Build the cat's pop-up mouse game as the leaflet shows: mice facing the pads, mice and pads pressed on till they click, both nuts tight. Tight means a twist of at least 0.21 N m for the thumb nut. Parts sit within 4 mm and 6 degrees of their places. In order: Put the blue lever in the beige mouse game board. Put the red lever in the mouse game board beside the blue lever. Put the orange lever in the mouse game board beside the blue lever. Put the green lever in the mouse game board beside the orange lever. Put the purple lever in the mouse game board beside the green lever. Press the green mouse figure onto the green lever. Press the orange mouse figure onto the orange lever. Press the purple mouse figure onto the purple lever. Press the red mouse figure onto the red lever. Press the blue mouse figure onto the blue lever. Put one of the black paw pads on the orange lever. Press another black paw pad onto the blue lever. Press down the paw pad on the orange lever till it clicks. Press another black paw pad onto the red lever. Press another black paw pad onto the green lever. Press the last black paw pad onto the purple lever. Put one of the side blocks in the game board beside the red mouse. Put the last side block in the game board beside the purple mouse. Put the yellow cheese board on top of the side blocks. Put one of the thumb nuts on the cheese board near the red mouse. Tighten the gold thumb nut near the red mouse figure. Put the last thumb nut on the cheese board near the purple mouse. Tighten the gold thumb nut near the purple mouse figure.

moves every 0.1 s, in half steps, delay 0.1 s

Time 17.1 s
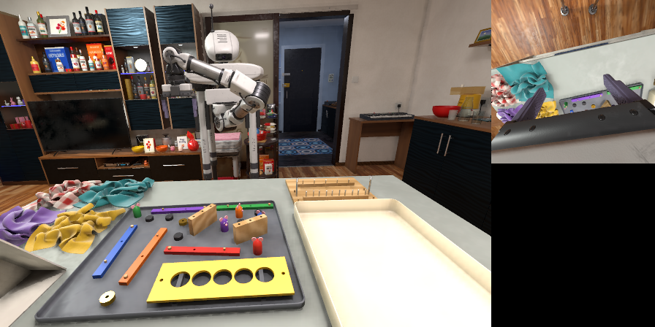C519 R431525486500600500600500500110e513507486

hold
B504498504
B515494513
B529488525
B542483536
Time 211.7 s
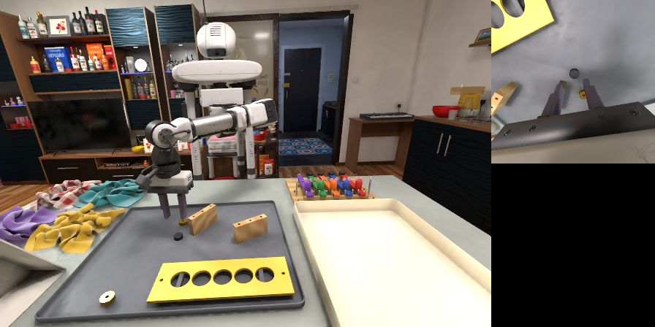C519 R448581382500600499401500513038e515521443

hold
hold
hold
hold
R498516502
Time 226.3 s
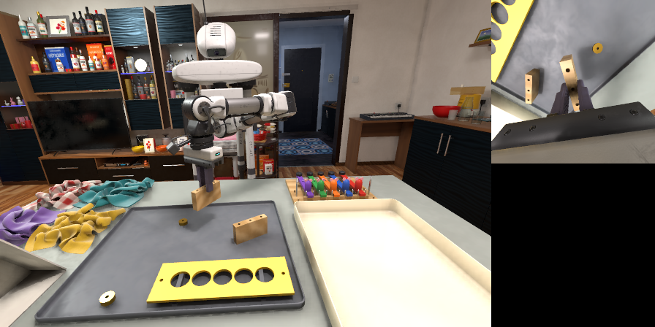C519 R471566397500600499418500557017e536515461

R618494531502488500500e560510575
R618500531500488500500
R616500531500486498500
R616500530500486498500
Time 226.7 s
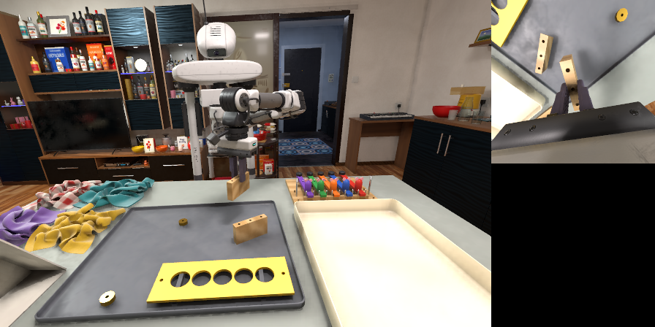C519 R496564403499600499413500550017e548516477

R617500529500486500500
R619500529502486500500
R618500531502488500500
R616500530500488498500
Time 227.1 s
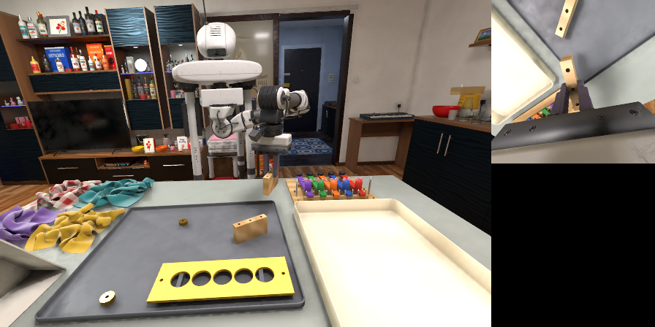C519 R521564410499600499408500540017e556517493

R616500530500486498500
R618500531500486500500
R618502531500486500500
R616502530500486498500
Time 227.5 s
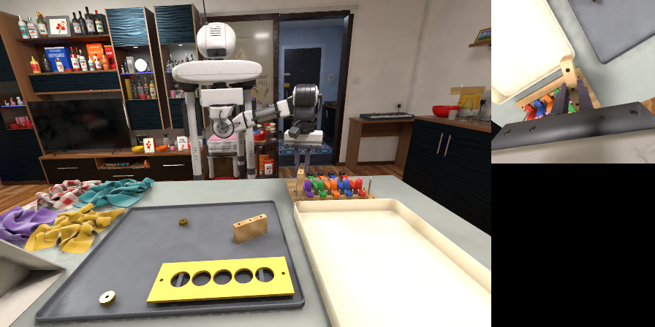C519 R547564416499600499405500531017e559519506

R616500530500488498500
R619500529500488500500
R619500529500486500500
R616500530500486498500
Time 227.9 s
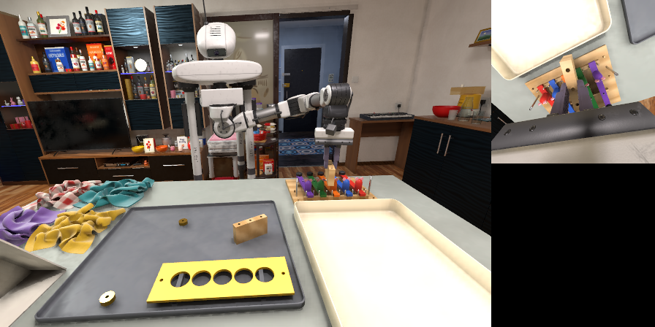C519 R572564423499600499402499522017e561521512

R616500530500486498500
R609500528500486498500
R595502523502486498500
R575502518502488498500
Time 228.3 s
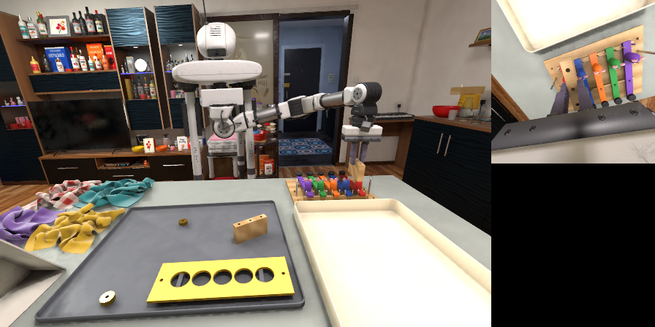C519 R597564430499600499401499511017e561522512

R555504513500490498500
R538504508500492498500
R522504503500494498500
R510502501500496500500
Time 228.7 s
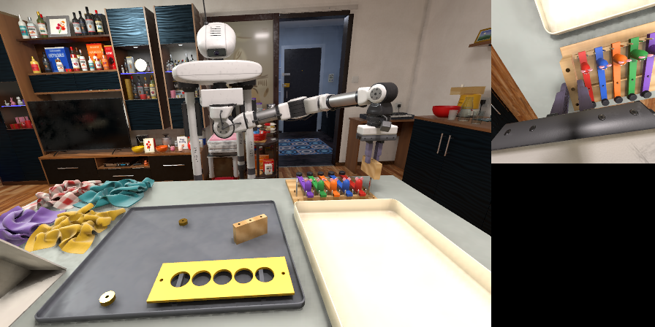C519 R610565433500600500400500503017e561523507

R504502500
hold
R500500500
hold
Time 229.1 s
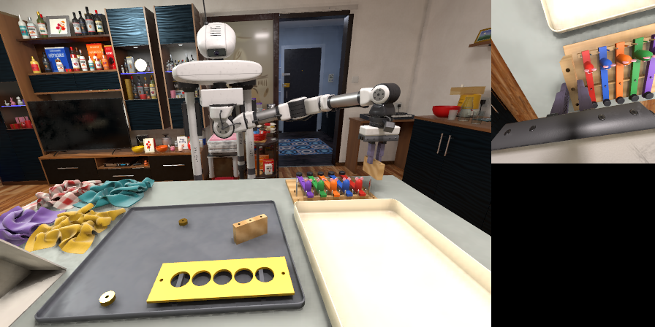C519 R611565433500600500400500501017e561523506

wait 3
R496500498
R494502498
hold
R500504500498500500500
R500508500
